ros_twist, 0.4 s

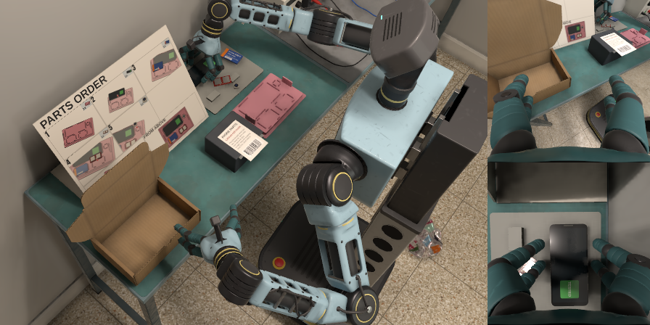R 606 -29 25, 5 42 -91, 99 -10 0, 65, tips 19 -41 125, 19 41 126, -19 43 126, -19 -44 126. L 252 404 152, 68 -47 -56, -56 -83 2, 112, tips 19 66 131, 19 -66 131, -19 -66 131, -19 66 131. Base. Camera -27 799 1247, 24 -45 -86, -83 -56 6

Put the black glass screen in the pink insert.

right_twist: {linear: {x: 0.000, y: 0.001, z: 0.002}, angular: {x: 0.00, y: 0.00, z: 0.00}}
right_gripper: {position: 0.066}
right_thumb: {thumb_x: 0.000, thumb_y: 0.005, thumb_z: -0.007}
right_index: {index_x: 0.000, index_y: -0.008, index_z: -0.010}
right_middle: {middle_x: 0.000, middle_y: -0.013, middle_z: -0.009}
right_ring: {ring_x: 0.000, ring_y: 0.015, ring_z: -0.010}
left_twist: {linear: {x: 0.000, y: 0.000, z: 0.000}, angular: {x: 0.00, y: 0.00, z: 0.00}}
left_gripper: {position: 0.112}
left_thumb: {thumb_x: 0.000, thumb_y: 0.000, thumb_z: 0.000}
left_index: {index_x: 0.000, index_y: 0.000, index_z: 0.000}
left_middle: {middle_x: 0.000, middle_y: 0.000, middle_z: 0.000}
left_ring: {ring_x: 0.000, ring_y: 0.000, ring_z: 0.000}
cmd_vel: {linear: {x: 0.000, y: 0.000}, angular: {z: 0.000}}
